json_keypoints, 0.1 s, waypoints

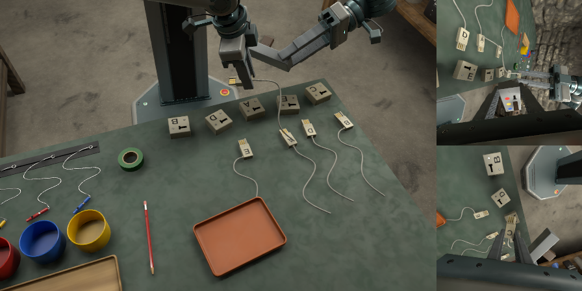R 572 120 154, -6 28 -96, -94 32 15, 24. L 530 225 161, 18 -88 -43, 36 -35 87, 54. Camera 1198 -74 770, -58 11 -81, 19 98 -1
{"right": {"points": [578.7, 86.2, 269.3, 592.2, 112.9, 151.0, 551.2, 126.9, 157.6]}, "left": {"points": [508.6, 330.5, 213.1, 543.6, 211.5, 193.2, 517.1, 237.7, 128.8]}}

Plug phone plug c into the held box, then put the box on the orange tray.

{"right": {"points": [546.7, 66.9, 295.7, 538.5, 108.3, 182.9, 518.7, 107.4, 185.8]}, "left": {"points": [508.1, 330.9, 213.7, 541.8, 213.7, 189.6, 518.6, 236.2, 133.9]}}
